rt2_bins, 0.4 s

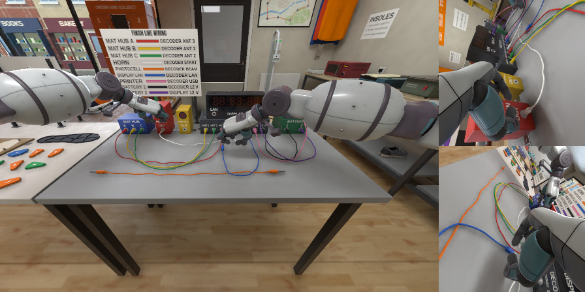R 798 -57 66, 37 3 -93, 13 99 9, 8, tips 24 38 133, 27 78 135, 9 55 93. L 962 313 93, 52 1 -85, -12 99 -7, 6, tips 24 -39 133, 26 -77 135, 8 -54 93. Base. Head 0 33. Camera 267 0 398, 84 0 -55, 0 -100 0

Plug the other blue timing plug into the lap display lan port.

0 166 123 122 129 129 99 237 128 128 128 128 128 128 128 128 128 128 128 128 128 128 128 242 128 128 128 128 128 128 128 128 128 128 128 128 128 128
